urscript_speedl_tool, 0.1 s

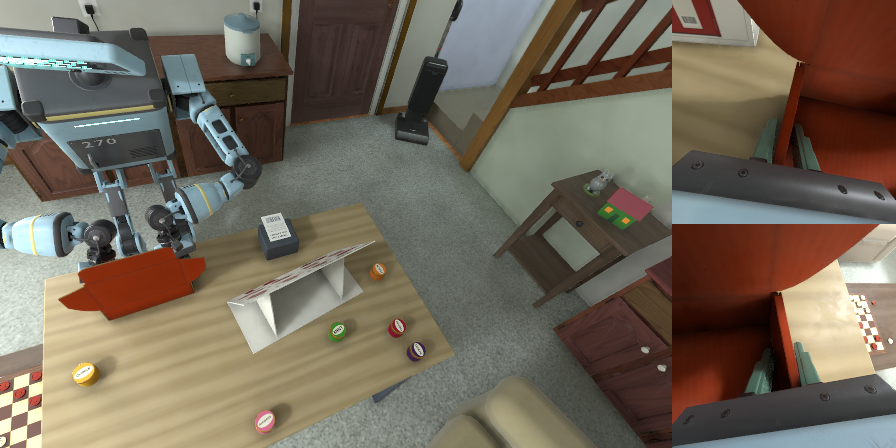R -524 1048 453, 2 78 -62, -85 -32 -43, 28. L -312 1050 568, 38 82 -42, -86 15 -49, 22. Base. Camera 1075, 13 78 62, 99 -17 0

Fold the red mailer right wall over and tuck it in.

speedl(in_tool([-0.004, -0.004, 0.007, 0.00, 0.02, 0.02]), a=5) # right
rq_move(198) # right
speedl(in_tool([0.000, 0.000, 0.000, 0.00, 0.00, 0.00]), a=5) # left
rq_move(211) # left
set_base([0.000, 0.000, 0.00])
